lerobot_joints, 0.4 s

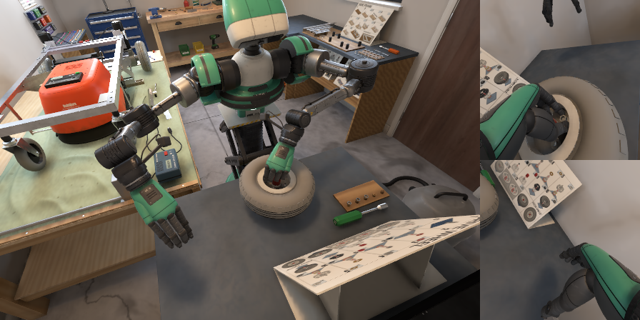R joints 76 65 -44 74 89 -78 -25, 584 -436 194, 0 0 -100, 89 46 0, 95, tips 15 -8 124, 21 102 126, 4 102 125, -12 103 122, -27 100 104. L joints 101 24 -97 102 74 -45 46, 467 -120 106, -12 -19 -97, -72 69 -5, 2, tips 15 -34 125, 16 -58 126, 7 -44 69, -10 -41 61, -22 -40 56. Torso joints 232. Base. Camera 939 -349 690, -70 20 -69, 34 94 -7
{"right_j1.pos": 75.8, "right_j2.pos": 65.3, "right_j3.pos": -44.0, "right_j4.pos": 73.8, "right_j5.pos": 88.7, "right_j6.pos": -77.7, "right_j7.pos": -24.6, "right_grip.pos": 99, "right_thumb_x.pos": 15.1, "right_thumb_y.pos": -8.4, "right_thumb_z.pos": 123.9, "right_index_x.pos": 20.8, "right_index_y.pos": 101.8, "right_index_z.pos": 125.5, "right_middle_x.pos": 4.1, "right_middle_y.pos": 101.8, "right_middle_z.pos": 125.2, "right_ring_x.pos": -12.3, "right_ring_y.pos": 102.7, "right_ring_z.pos": 121.6, "right_little_x.pos": -27.5, "right_little_y.pos": 100.5, "right_little_z.pos": 104.4, "left_j1.pos": 101.1, "left_j2.pos": 24.1, "left_j3.pos": -96.8, "left_j4.pos": 102.4, "left_j5.pos": 73.9, "left_j6.pos": -45.4, "left_j7.pos": 46.3, "left_grip.pos": 2, "left_thumb_x.pos": 15.3, "left_thumb_y.pos": -33.9, "left_thumb_z.pos": 124.6, "left_index_x.pos": 16.1, "left_index_y.pos": -58.1, "left_index_z.pos": 126.0, "left_middle_x.pos": 6.7, "left_middle_y.pos": -44.0, "left_middle_z.pos": 68.7, "left_ring_x.pos": -9.9, "left_ring_y.pos": -41.0, "left_ring_z.pos": 61.2, "left_little_x.pos": -21.7, "left_little_y.pos": -40.2, "left_little_z.pos": 55.6, "t1.pos": 232.2, "forward.pos": 0.0, "left.pos": 0.0, "turn_left.pos": 0.0}

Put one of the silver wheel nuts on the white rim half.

{"right_j1.pos": 75.8, "right_j2.pos": 65.3, "right_j3.pos": -44.0, "right_j4.pos": 73.8, "right_j5.pos": 88.7, "right_j6.pos": -77.7, "right_j7.pos": -24.6, "right_grip.pos": 99, "right_thumb_x.pos": 14.8, "right_thumb_y.pos": -9.4, "right_thumb_z.pos": 124.2, "right_index_x.pos": 20.9, "right_index_y.pos": 102.4, "right_index_z.pos": 124.9, "right_middle_x.pos": 4.1, "right_middle_y.pos": 101.6, "right_middle_z.pos": 125.2, "right_ring_x.pos": -12.4, "right_ring_y.pos": 102.7, "right_ring_z.pos": 121.6, "right_little_x.pos": -27.8, "right_little_y.pos": 101.9, "right_little_z.pos": 103.6, "left_j1.pos": 101.0, "left_j2.pos": 24.0, "left_j3.pos": -96.9, "left_j4.pos": 102.3, "left_j5.pos": 73.8, "left_j6.pos": -45.3, "left_j7.pos": 46.3, "left_grip.pos": 7, "left_thumb_x.pos": 15.3, "left_thumb_y.pos": -30.4, "left_thumb_z.pos": 124.8, "left_index_x.pos": 16.0, "left_index_y.pos": -61.6, "left_index_z.pos": 126.1, "left_middle_x.pos": 6.6, "left_middle_y.pos": -44.0, "left_middle_z.pos": 69.2, "left_ring_x.pos": -9.9, "left_ring_y.pos": -41.2, "left_ring_z.pos": 61.0, "left_little_x.pos": -21.4, "left_little_y.pos": -40.2, "left_little_z.pos": 55.6, "t1.pos": 232.2, "forward.pos": 0.0, "left.pos": 0.0, "turn_left.pos": 0.0}
